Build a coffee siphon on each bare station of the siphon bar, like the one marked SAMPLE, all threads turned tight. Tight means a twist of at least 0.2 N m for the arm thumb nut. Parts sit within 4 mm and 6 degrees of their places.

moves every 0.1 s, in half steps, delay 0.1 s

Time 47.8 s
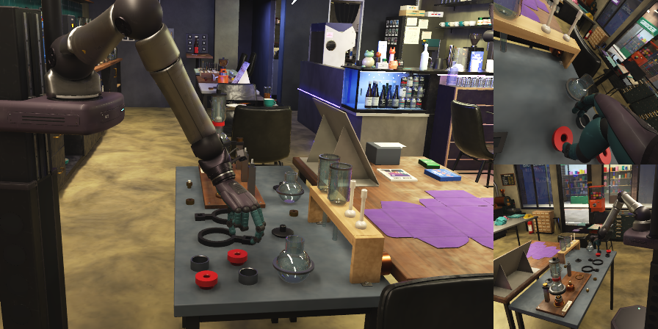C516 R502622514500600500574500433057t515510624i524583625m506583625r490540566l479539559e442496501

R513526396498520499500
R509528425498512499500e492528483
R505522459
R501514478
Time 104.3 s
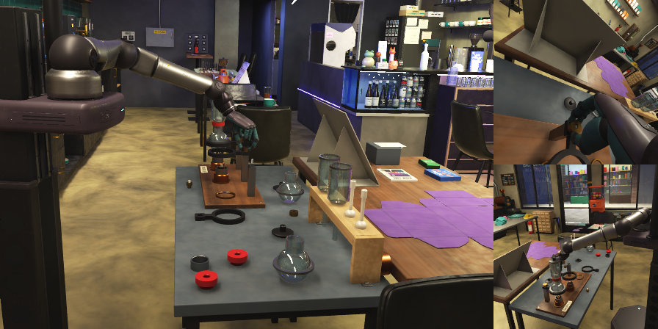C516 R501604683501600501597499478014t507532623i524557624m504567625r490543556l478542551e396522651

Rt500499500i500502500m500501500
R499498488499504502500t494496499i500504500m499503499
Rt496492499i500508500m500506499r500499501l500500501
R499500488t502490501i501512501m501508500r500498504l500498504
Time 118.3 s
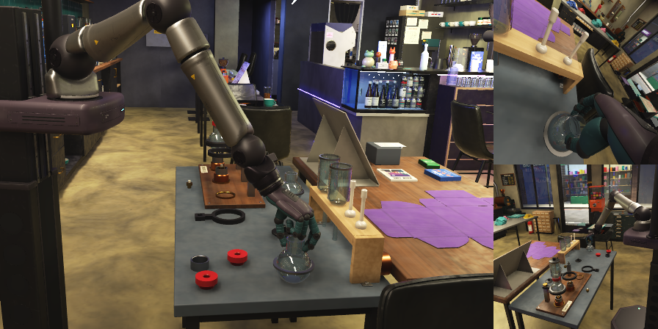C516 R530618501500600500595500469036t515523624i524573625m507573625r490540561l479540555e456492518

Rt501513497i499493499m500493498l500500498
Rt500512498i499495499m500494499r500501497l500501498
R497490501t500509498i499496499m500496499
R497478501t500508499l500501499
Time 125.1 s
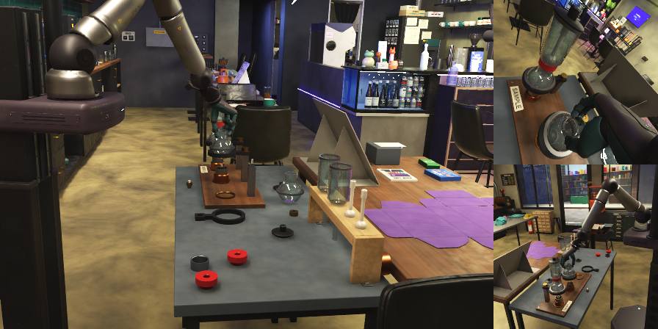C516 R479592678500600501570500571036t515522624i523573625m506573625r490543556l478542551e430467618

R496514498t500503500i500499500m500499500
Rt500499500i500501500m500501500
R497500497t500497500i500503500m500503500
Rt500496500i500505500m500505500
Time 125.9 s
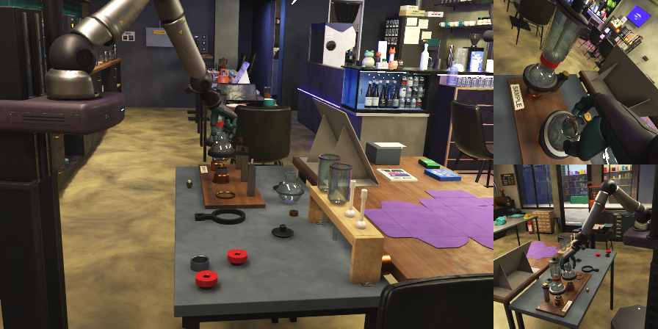C516 R479594678500600501570500571051t515514624i524579625m506580625r490542560l478540555e431468618

Rl500500503
Rr500500502l500500502
hold
Rr500500502
Rr500500502l501500501
Rr500500502
R498490499t500495500i500506500m500506500
R498476499r500499501l500499501
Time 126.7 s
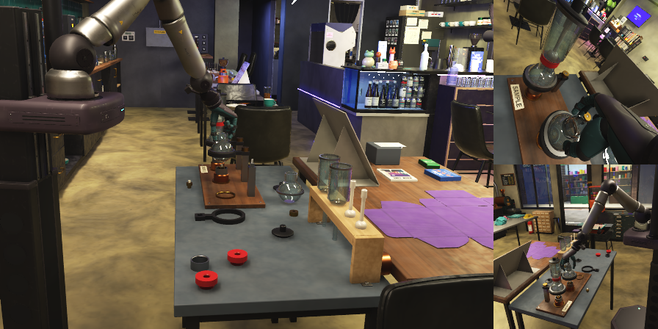C516 R479594678500600501570500571051t515514624i524580625m506580625r490541565l479540559e431468618

R498452495500502500500
R498428490500504500500t500498500m500501500
R502430466500508500500
R506456426500512500500
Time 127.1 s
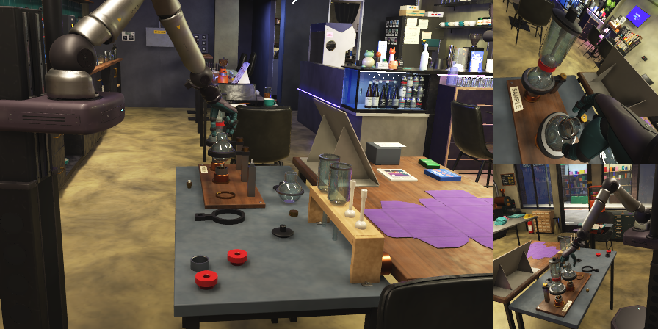C516 R479586678500600501571500570061t515509624i524585625m506585625r490540566l478539560e425462616

R511492389500516500500
R514514369500520500500e547478427
R516526365500522500500e556488426
R513532366500524500500e557496429
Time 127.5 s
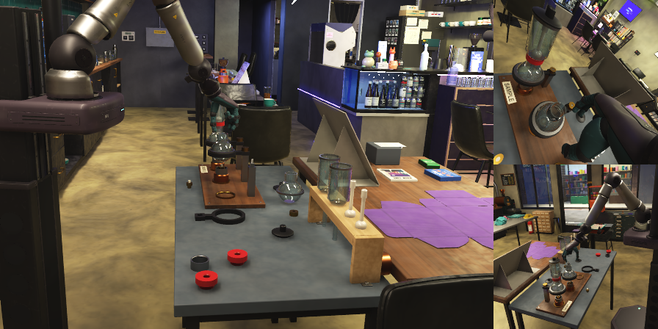C516 R481584661500600501577500563062t515508624i524585625m506585625r490540566l478539560e431457605

R512536368500526500500e556502433
R512538368500526500500e553508434
R512538368500528500500e552512436
R515538367500528500500e550516437
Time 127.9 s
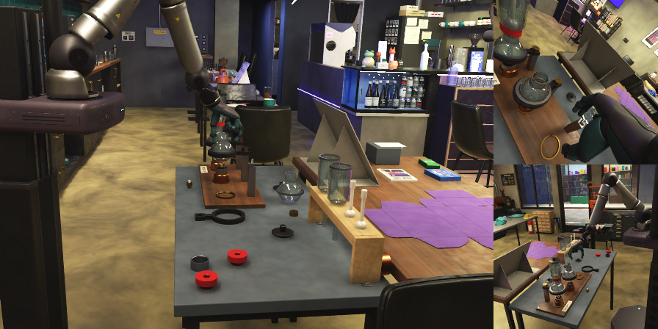C516 R484590639500600501586500551062t515508624i524585625m506585625r490540566l478539560e440458593

R512538368499528502500e549518438
R512540368497530501500e546522439
R512538368498530499500e545524437
R513540366498530499500e543528436
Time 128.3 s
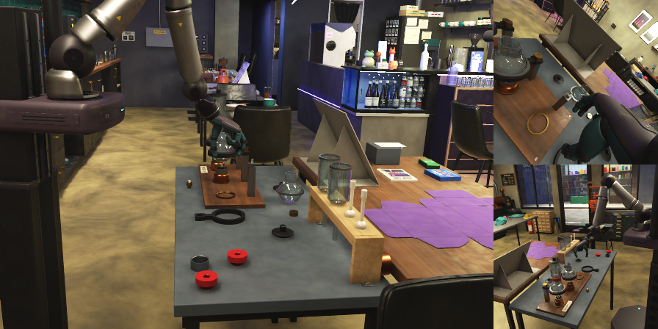C516 R486597617500600500593500536062t515508624i524585625m506585625r490540566l478539560e448461583

R513538366500530500500
R515540367500532500500
R514538369500532500500
R512540368500530500500
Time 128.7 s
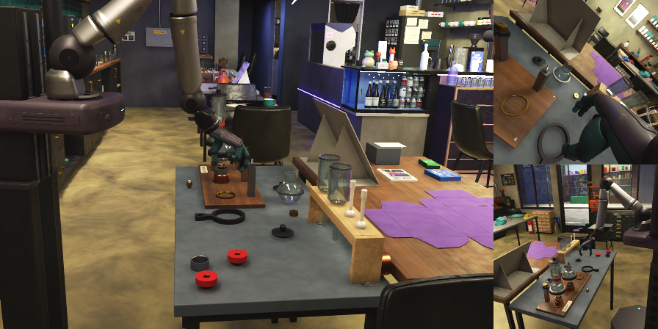C516 R489604595500600500598500519062t515508624i524585625m506585625r490540566l478539560e455466571

R512538368500530500500
R512540368500530500500
R514538369498528499500
R514538369498528499500
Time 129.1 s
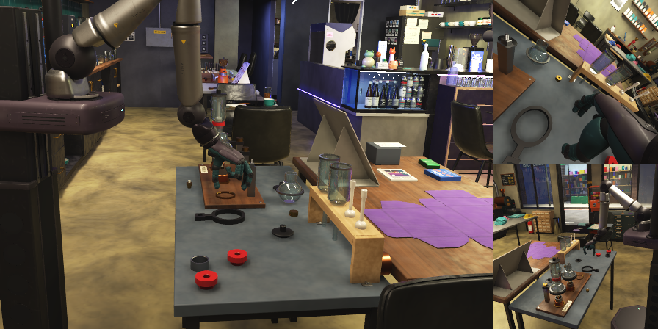C516 R491610573500600501600500502062t515508624i524585625m506585625r490540566l478539560e459472558

R515538367498526499500
R513540366500526500500
R512540368500524500500
R512538368500524500500
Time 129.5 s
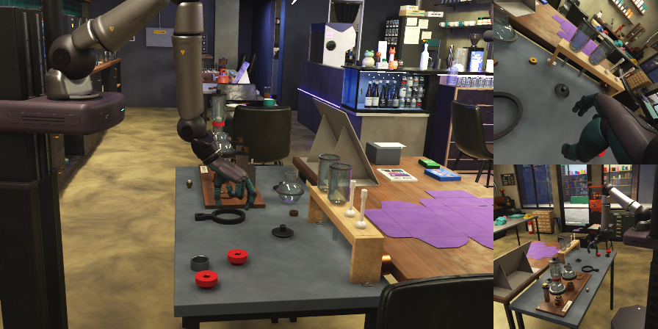C516 R494617552500600500599500487062t515508624i524585625m506585625r490540566l478539560e461479544

R513538370500520500500
R513536375500518500500
R511532389498514499500
R507526409498510499500
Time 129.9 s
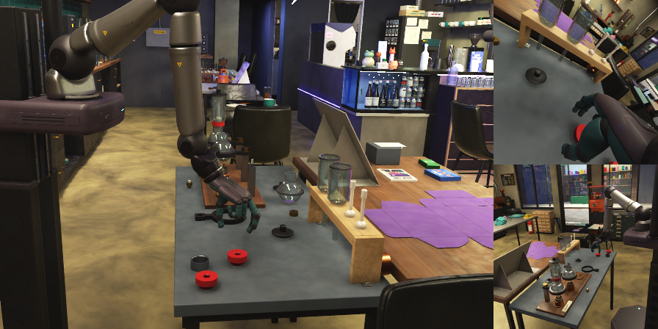C516 R496624530499600500597501475062t515508624i524585625m506585625r490540566l478539560e459485531

R504518436
R501510463
R501504483
hold
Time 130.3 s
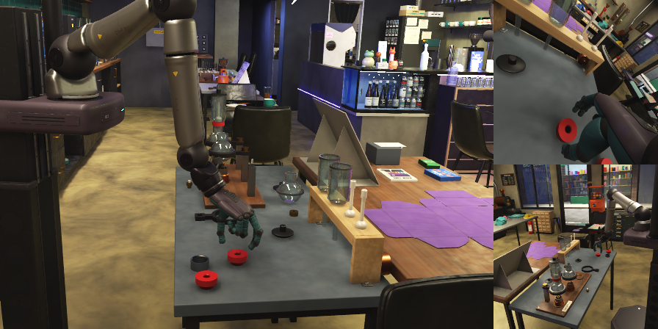C516 R497627520500600500596500472062t515508624i524585625m506585625r490540566l478539560e458488525

hold
hold
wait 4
R498498504
hold
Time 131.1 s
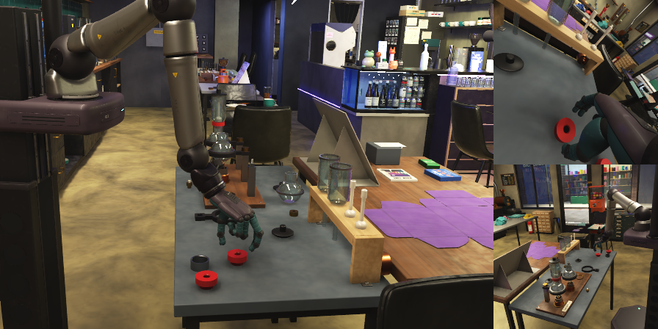C516 R498627519500600500596500472062t515508624i524585625m506585625r490540566l478539560e458488525

hold
hold
hold
R497520501
R499540502
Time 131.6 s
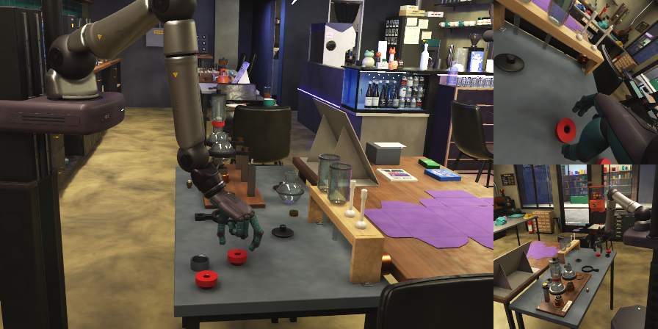C516 R498627520500600500596500472062t515508624i524585625m506585625r490540566l478539560e458488525

R499552502503500499500
R499544502
R497526501
R497512501
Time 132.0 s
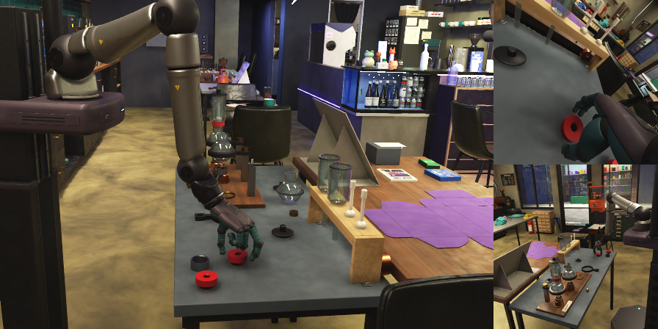C516 R498635520500600501596500472062t515508624i524585625m506585625r490540566l478539560e460496523

hold
Rt500501500i500499500
Rt500506500i500497500m500497500l501500499
Rt500503500l501500500
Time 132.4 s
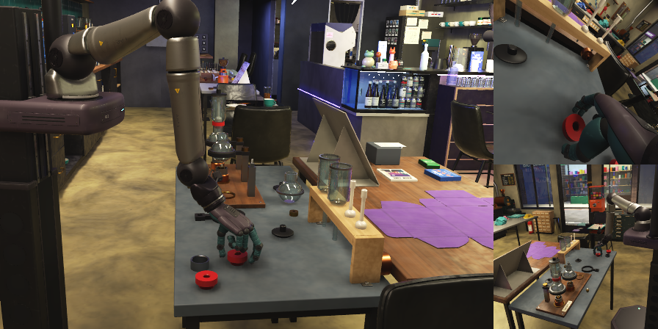C516 R498635520500600501596500472059t515510624i524584625m506585625r490540566l479539560e460497523

Rt501507500i500496500m500496500l500500499
Rt500504500i500495500m500496500l500501500
Rt500504500i500495500m500495500
Rt500503500i500495500m500495500
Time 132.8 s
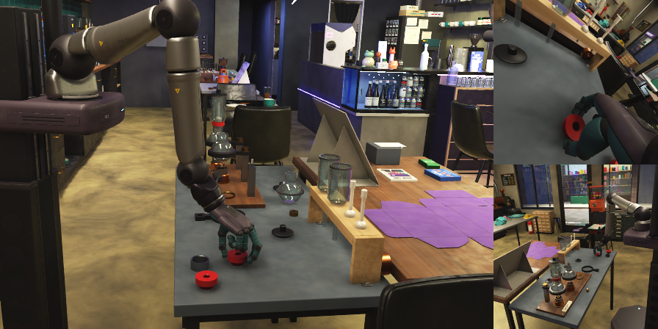C516 R498635520500600501596500472048t515516624i524578625m506579625r490540566l479539559e460497523

Ri500499500m500499500
Rt501512499i499495500m500495499r500501498l500500498
Rt501520496i499492499m500491498r500500497
Rt501520495i499491498m500490497r500500497l501500497
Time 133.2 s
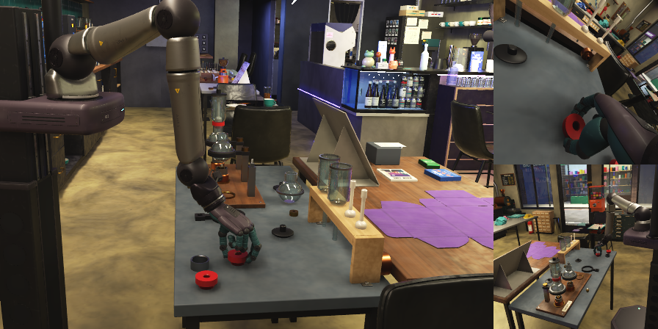C516 R498635520500600501596500472043t516519624i523576625m506578625r490540564l478540558e460496523

Rt500517496i499490498m500489497r500500497
Rt500512498i500493499m500491498r500500497l501501498
Rt500510499i500495500m500493499r500500497l500500498
Rt500509499m500494499r500500497l500500498
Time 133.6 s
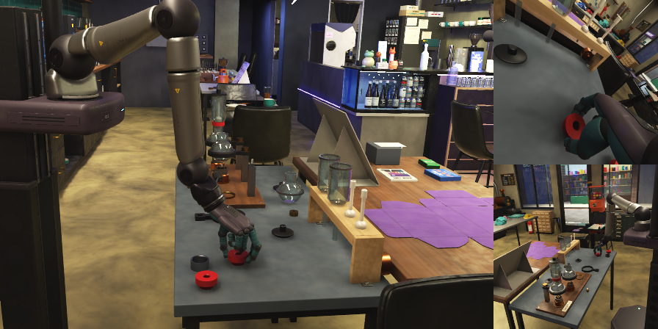C516 R498635520500600501596500472042t515519624i524575625m506577625r490540561l479540555e460497523

Rt500508499i499497500m500495500l500500498
Rt500506499i499498499m500496499r500501498l500501498
R498492499t500504500i500499500m500497500r500502500l500501499
R498480499t500503500r500501501l500500501
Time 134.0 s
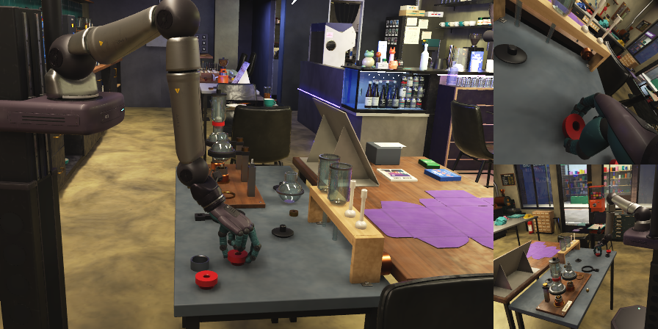C516 R498635520500600501596500472044t515518624i524575625m506577625r490541558l478541553e460496523

R498456499500498500500r500500502l501499502
R499432502500494500500t501504499m500498499r500500502l501499502
R496414520500488500500t501503499r500500502l500500502
R492408553500484500500i499500500r500500502l500500502
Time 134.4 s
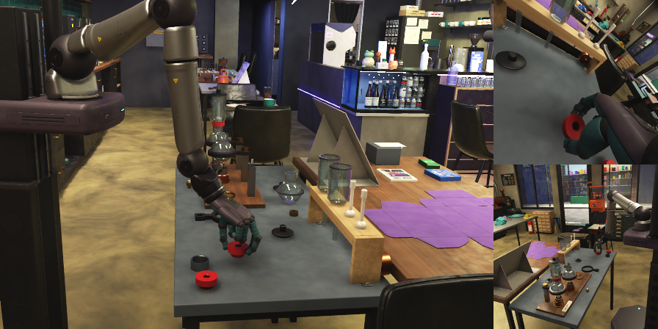C516 R498626521500600501597500475044t515517624i524575626m506577625r490541561l479540555e457488524

R487414588500480500500t500505500i499499500m500497500
R485428614500476500500t500508499i500497499m500495499l501500500
R484442626499474502500t500510499i500496499r500500497l500501498
R482452630500474500500t500508499e498452574
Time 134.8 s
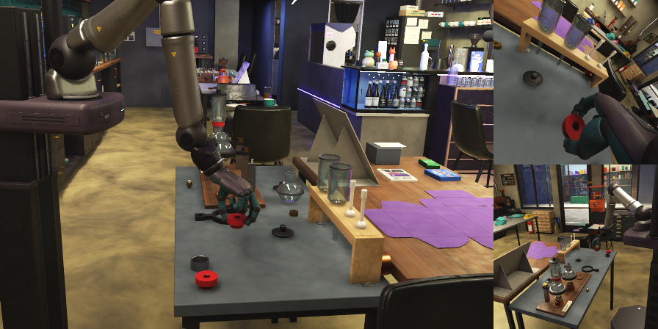C516 R496613537500600500599500487043t515518624i524575625m506577625r490541561l479540556e455475534

R483458634500472500500l500500498e498458574
R483460634500472500500t500507499i500498500m500496499r499501498l500500498
R483462634500470500500t500506499
R483464634502470501500r500501500
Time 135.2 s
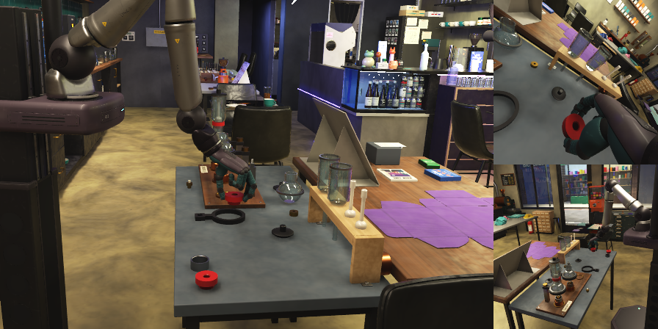C516 R493607559500600500600500503043t515518624i524575625m506577625r490542558l478541553e454468547

R482466636502468501500l501500501
R482466636502468501500r500500501
R483466634500466500500
R483466634500466500500
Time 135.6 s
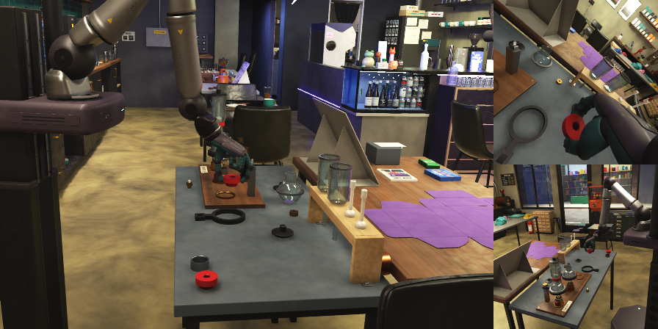C516 R491601582499600500598500522043t515518624i524575625m506577625r490542559l479541554e452463560

R483464634500466500500
R481464634502466501500
R483464634502468501500
R481466634502468501500
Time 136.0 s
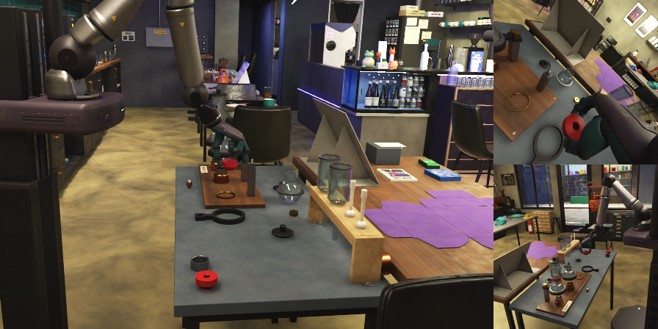C516 R488596604499600500592501540043t515518624i524575625m506577625r490542559l479541554e448459572

R483466634502468501500
R481464634501468498500
R483464634501470498500
R483464634501470498500
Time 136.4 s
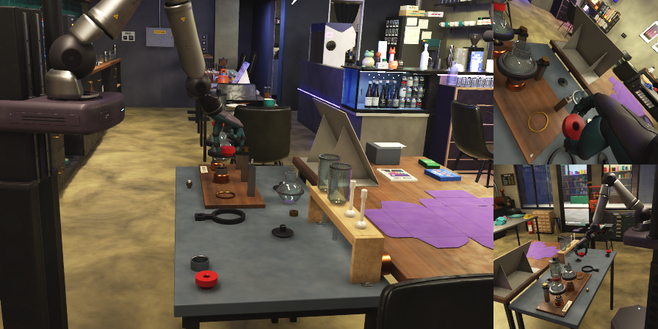C516 R486590627499600500583500556043t515518624i524575625m506577625r490542559l479541554e443457584

R483466634502472501500
R481466634502472501500
R481466634502474501500
R481468634500476500500
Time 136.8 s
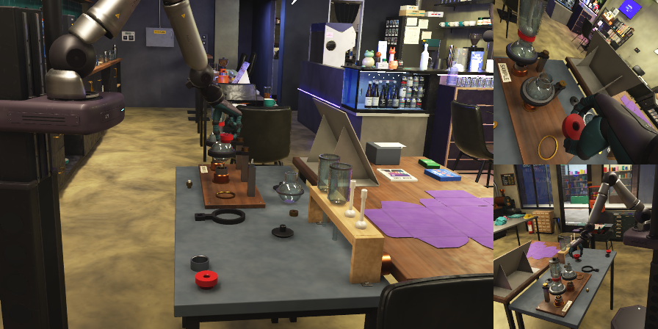C516 R483585650499600500573500569043t515518624i524575625m506577625r490542559l479541554e438456594

R482472632500478500500
R482476630501480498500
R484486611503486499500
R487498584503492499500
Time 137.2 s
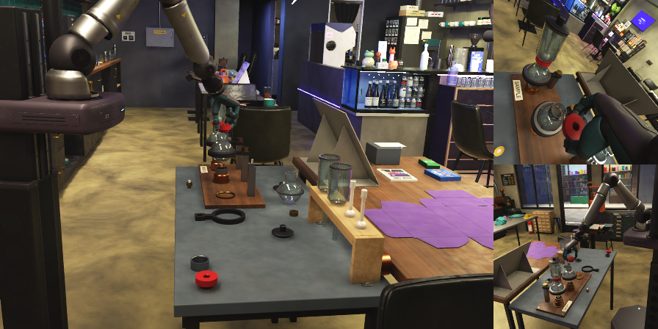C516 R481581671499600500564500577043t515518624i524575625m506577625r490542559l479541554e432459606

R489506554
R493506530
R496504514
R498500504500500500500
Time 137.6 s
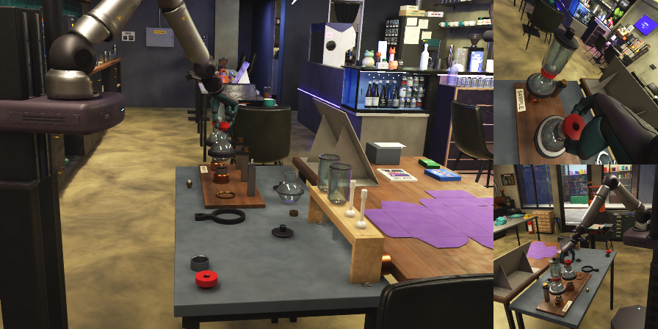C516 R479582679499600501563500578043t515518624i524575625m506577625r490542559l479541554e431462611

hold
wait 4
R497498497
R498498495
hold
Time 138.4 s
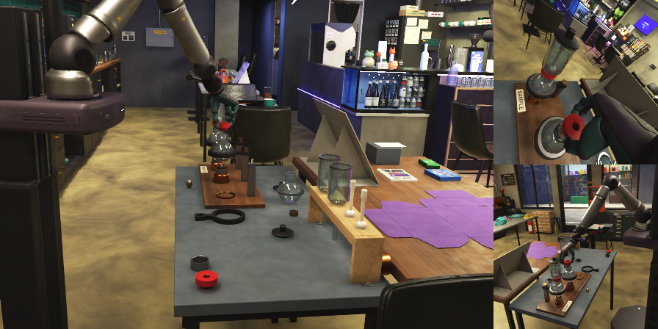C516 R480582679499600501563500578043t515518624i524575625m506577625r490542559l479541554e431462611

hold
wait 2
R495506496
R495514496
R495520496
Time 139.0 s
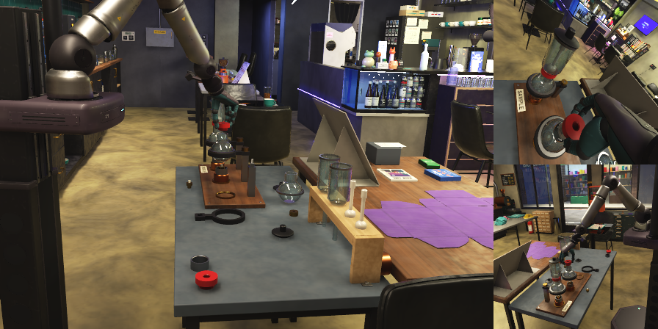C516 R479583679499600501563500578043t515518624i524575625m506577625r490542559l479541554e431462611

R496520498
R496516498
R496514498
R496512498
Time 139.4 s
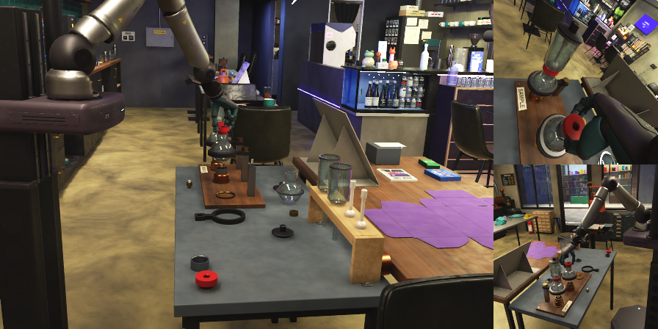C516 R479586678499600501563500578043t515518624i524575625m506577625r490542559l479541554e433464612

R496514498t501504500i499498500m500497500
Rt500501500i500499500m500499500
Rt500499500i500501500m500501500
Rt500497500i500504500m500503500
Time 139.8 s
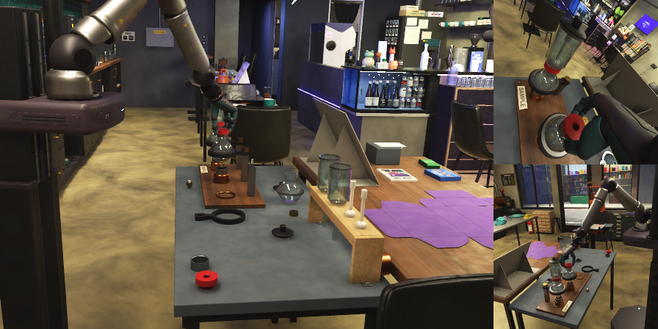C516 R479589678499600501563500578044t515517624i524575626m506577626r490542559l479541554e434465613

Rt500495500i500506500m500505500
Rt500494500i500507500m500506500r500499503l500500502
Rm500503500r500498503
Rt500498500i500502500r500498504
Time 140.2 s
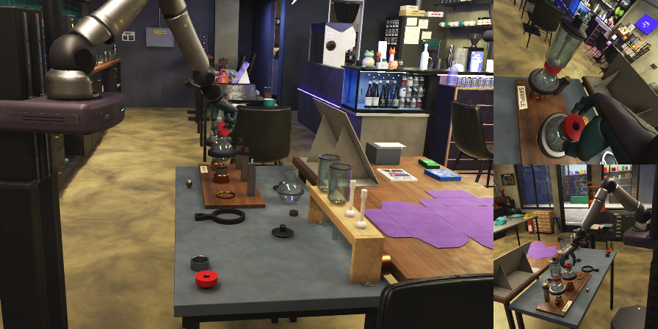C516 R479589678499600501563500578056t515511624i524582626m506583626r490541561l478541555e434465613

Rr500499503l500500502
hold
Rr500500502l500500502
hold
Rl500499501
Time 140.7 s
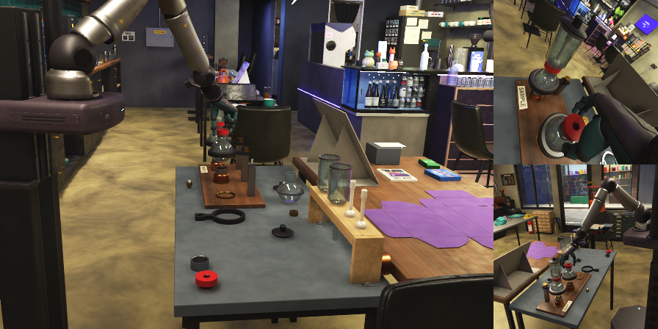C516 R479589678499600501563500578058t515510624i524583626m506583626r490540566l478540558e434465613

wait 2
R498486499l501500501
R498472499
R498452499l501499501
R497444497
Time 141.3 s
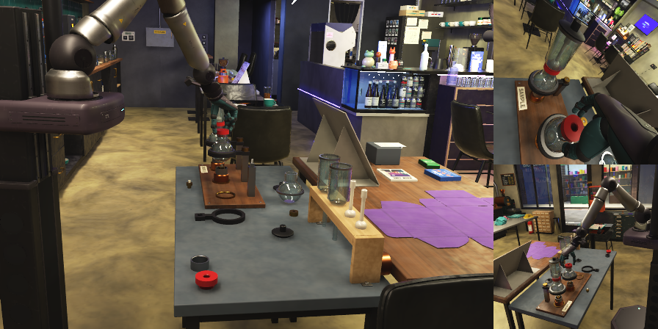C516 R479585679499600501563500578058t515510624i524583626m506583626r490540566l479539559e432463612

R497456497
Rr500501500
hold
hold
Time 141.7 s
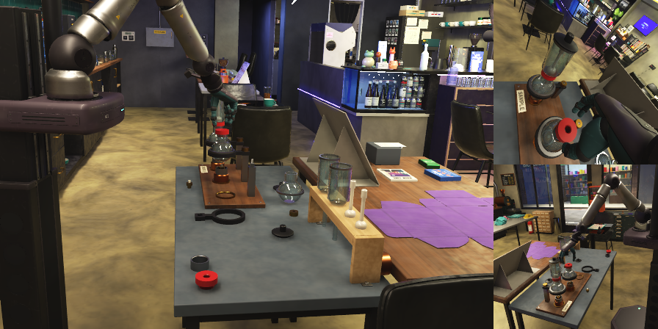C516 R479580679499600501563500578058t515510624i524583626m506583626r490540566l479539560e429460610

hold
Rt500498500i499503500m500495498
Rt500491501i497511501m499481489
Rt500483500i494515500m499464468
Rt500481499i494517498m500468460
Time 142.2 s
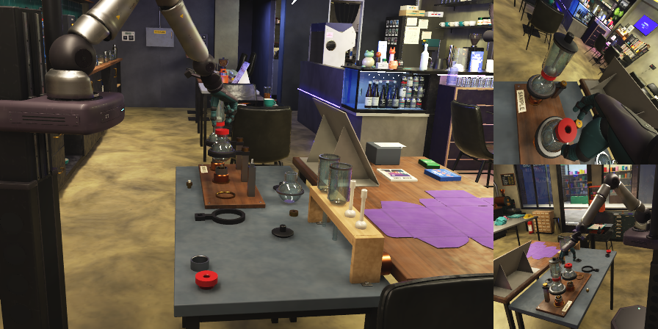C516 R479580678499600501563500578062t515501625i521594626m505560611r490540566l479539560e429460610

Rt500487498i494511498m501483464
Rm501496481
R499496497m501500492
hold
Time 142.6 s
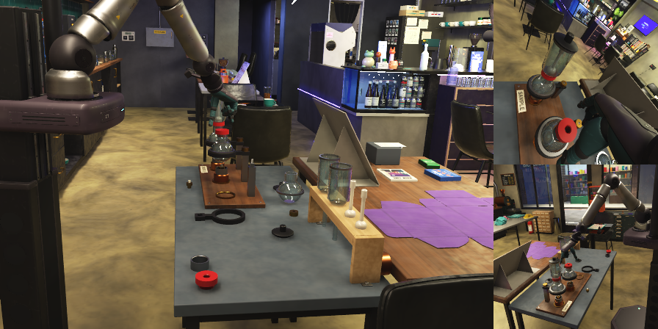C516 R479580678499600501563500578071t515488623i515604624m506544576r490540566l479539560e429460610

R500498496t500505501i500495501m500500499
R503500488501502498500t500514501i500488501
R509504474500506496500t500506502i500496501
R517510451501512494500t500510502i500494501m500500498r500500499l500501499
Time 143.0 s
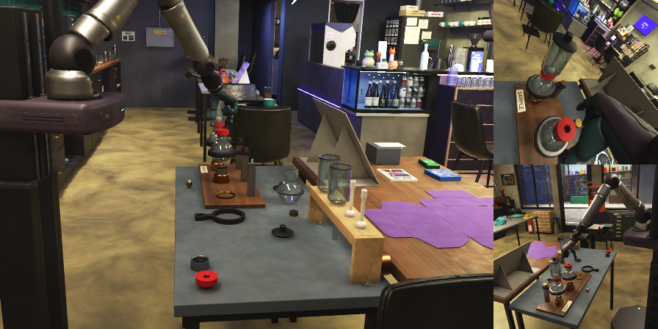C516 R480580677500600501564500577056t515498625i515594626m506544575r490540566l479539560e430460610

R527516429500520489500t500503499i500499499m500500499r500500501l500501500
R537522405503528484500t500500499i500499499r500500501
R544526390504536480500t500498499m500500501
R548530381507540479500t500502500i500499500l500499500e514508497
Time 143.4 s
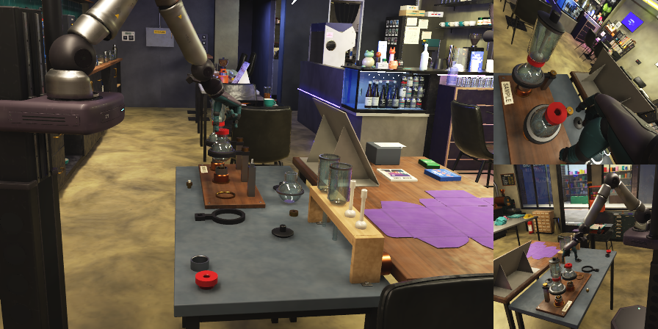C516 R486584664507600501574494567054t515499625i515594626m506544574r490540566l479540560e429459609

R550532376508544477500t500512501i500489501m500500498r500500498l500500498e522516499
R551532374510546476500t500502500i500497500m500499500r500500499l500499500e530524500
R551532374511550474500t500509500i501490500m500500498r500500498l500500499e534532506
R548532375514550473500t500500499i500500499m500500501r500500501l500500501e542542510
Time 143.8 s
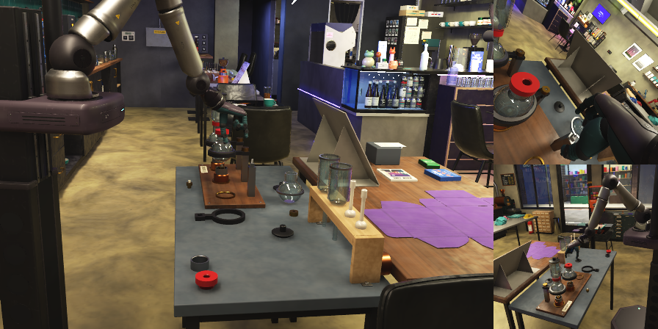C516 R495589644521598503587480546043t515506625i515586626m506543573r490540565l479539559e434462608

R548532375517552472500t500496499i500505499
R548532375521552472500
R548532375524554471500m500500501
R550532376526554470500
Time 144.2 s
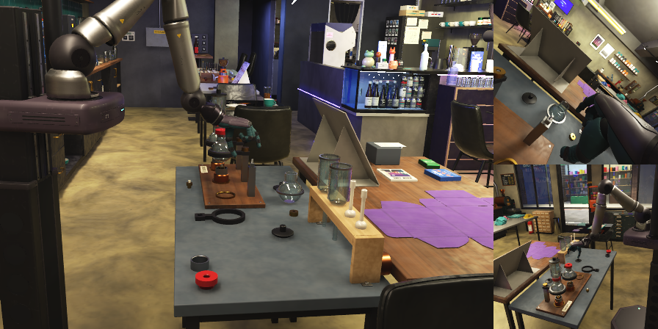C516 R504594623537593505592463515049t515503624i515591625m506543574r490540566l478539560e443471609

R550534376529554469500
R550534376533554471500
R548534375535552470500
R548532375537550470500
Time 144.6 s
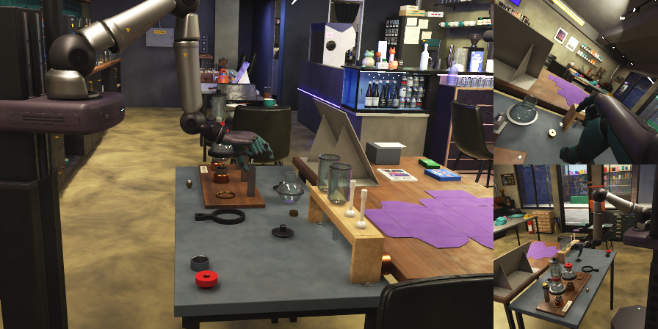C516 R513600603554584507583448479050t515503624i515591625m506543574r490540566l478539560e455484605

R548534375539548471500
R550534376541548470500
R550534376543546471500e554576432
R550534376545544472500e547572427
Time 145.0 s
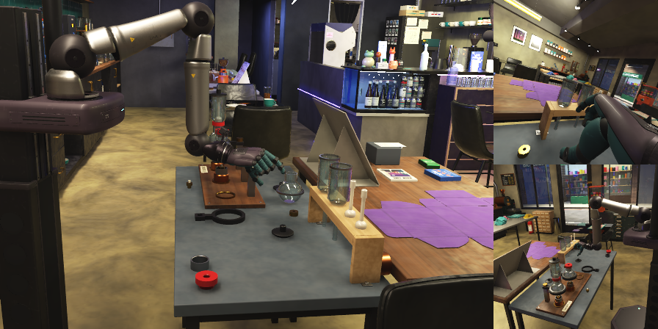C516 R523605582569572508564445446050t515503624i515591625m506543574r490540566l478539560e465498596

R550534376547540473500e542566420
R550534376548536475500
R550534376548534475500
R550534376547530477500
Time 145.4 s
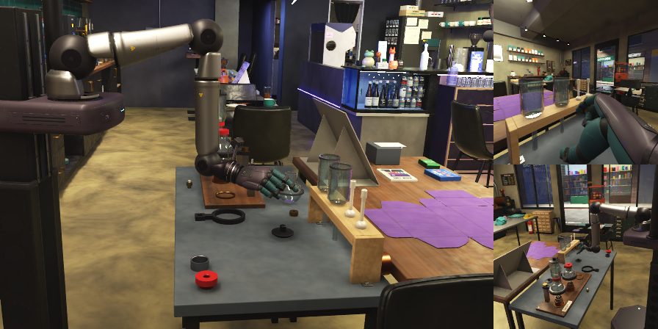C516 R532611562581558509541455421050t515503624i515591625m506543574r490540566l478539560e472508581

R550534376547528477500
R550534376545526476500
R552536376545524478500
R552538376544520480500
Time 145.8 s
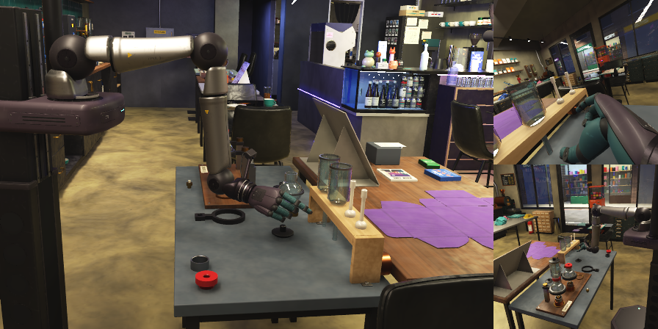C516 R541616542589544510523474406050t515503624i515591625m506543574r490540566l478539560e474517565

R551538378540518483500
R548540381538514484500
R546542391532512486500
R536542413524508491500
